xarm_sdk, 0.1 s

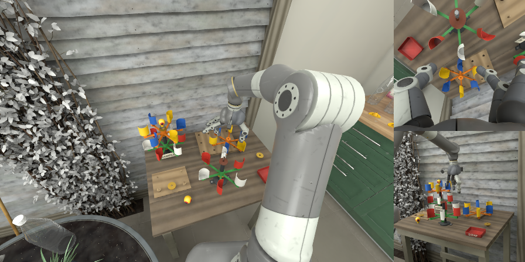R 621 -34 254, 2 0 -100, 41 91 1, 92, tips 0 -65 176, 30 124 157, 0 51 178, -30 125 157. Base. Camera 23 153 841, 74 -3 -68, -4 -100 0
arm.set_servo_cartesian([621.0, -34.4, 254.2, 179.7, 0.8, 156.0])
arm.set_gripper_position(516)
arm.move_thumb(0.0, -64.9, 176.3)
arm.move_index(30.3, 124.0, 157.3)
arm.move_middle(0.0, 50.8, 178.1)
arm.move_ring(-30.3, 124.5, 156.7)
base.move(0.0, 0.0, 0.0)

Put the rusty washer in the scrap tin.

arm.set_servo_cartesian([572.6, -17.4, 276.1, 179.8, 0.1, 155.9])
arm.set_gripper_position(412)
arm.move_thumb(0.0, -55.9, 176.3)
arm.move_index(30.3, 124.3, 157.0)
arm.move_middle(0.0, 38.8, 178.1)
arm.move_ring(-30.3, 124.3, 157.0)
